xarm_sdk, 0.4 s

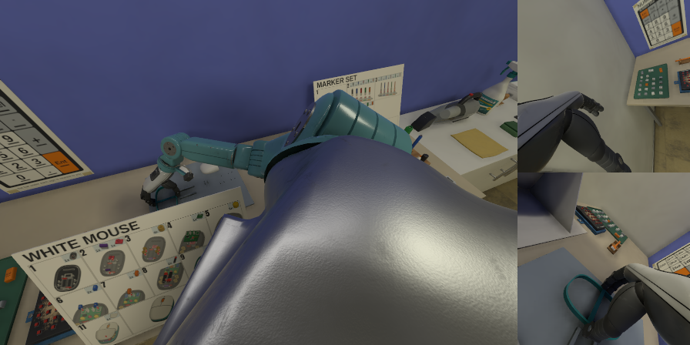R 505 -306 846, 0 0 -100, 70 72 0, 66, tips 15 5 125, 21 86 126, 4 86 126. L 400 459 1239, 0 0 -100, -100 0 0, 96, tips 15 12 123, 21 -106 124, 4 -106 125. Base. Head -69 51. Camera 66 -71 1455, 23 -59 -78, -93 -36 0
right.set_servo_cartesian([505.4, -305.6, 846.0, -180.0, -0.1, 135.8])
right.set_gripper_position(580)
right.move_thumb(15.1, 5.3, 124.5)
right.move_index(21.3, 85.8, 125.6)
right.move_middle(3.9, 85.8, 125.6)
left.set_servo_cartesian([399.6, 459.0, 1239.4, 179.9, 0.0, -90.0])
left.set_gripper_position(850)
left.move_thumb(15.1, 12.0, 123.1)
left.move_index(21.2, -105.7, 124.2)
left.move_middle(4.1, -106.2, 125.3)
base.move(0.0, 0.0, 0.0)
head.move(-68.9, 51.1)

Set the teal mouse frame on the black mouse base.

right.set_servo_cartesian([485.3, -312.5, 878.0, -179.9, 0.0, 135.6])
right.set_gripper_position(447)
right.move_thumb(15.0, 15.7, 124.5)
right.move_index(21.1, 79.2, 125.5)
right.move_middle(3.9, 81.3, 125.3)
left.set_servo_cartesian([399.5, 459.0, 1239.5, 179.9, 0.0, -90.0])
